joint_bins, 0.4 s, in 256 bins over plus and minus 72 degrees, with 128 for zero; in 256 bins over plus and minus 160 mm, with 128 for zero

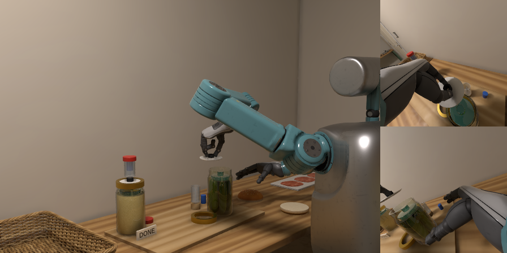R joints 80 13 -87 89 -146 18 -63, 509 194 123, -23 91 -34, 97 25 0, 96, tips 15 -12 123, 21 106 124, 4 106 125. L joints -21 125 44 124 81 -96 143, 474 364 236, 34 -4 -94, -13 -99 0, 9, tips 15 -29 124, 16 -60 125, 7 -45 64. Torso joints 258. Base. Camera -959 930 529, 94 -32 -13, -32 -95 -1

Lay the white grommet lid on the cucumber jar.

128 128 128 128 128 128 128 255 128 128 128 128 128 128 128 128 128 121 140 131 133 131 132 144 0 128 129 128 128 128 128 128 128 129 128 128 128 128
